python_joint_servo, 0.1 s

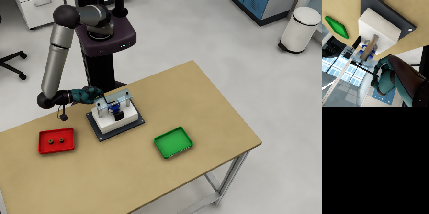R joints 40 55 -7 85 52 109 33, 454 -124 166, 8 90 43, -7 43 -90, 0, tips 18 38 107, 21 52 108, 7 45 63, -10 43 56, -22 42 51. Torso joints 671. Base. Camera 1347 -325 1255, -52 29 -80, 43 90 5
arm.servo_j([0.690, 0.961, -0.119, 1.478, 0.909, 1.905, 0.575])
arm.gripper.move(0.000)
arm.move_thumb(0.018, 0.038, 0.107)
arm.move_index(0.021, 0.052, 0.108)
arm.move_middle(0.007, 0.045, 0.063)
arm.move_ring(-0.010, 0.043, 0.056)
arm.move_little(-0.022, 0.042, 0.051)
torso.move(0.671)
base.move(0.000, 0.000, 0.000)

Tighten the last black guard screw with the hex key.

arm.servo_j([0.728, 0.969, -0.080, 1.502, 0.913, 1.866, 0.577])
arm.move_thumb(0.019, 0.040, 0.106)
arm.move_index(0.021, 0.050, 0.107)
arm.move_middle(0.007, 0.045, 0.064)
arm.move_ring(-0.011, 0.043, 0.057)
arm.move_little(-0.021, 0.041, 0.052)
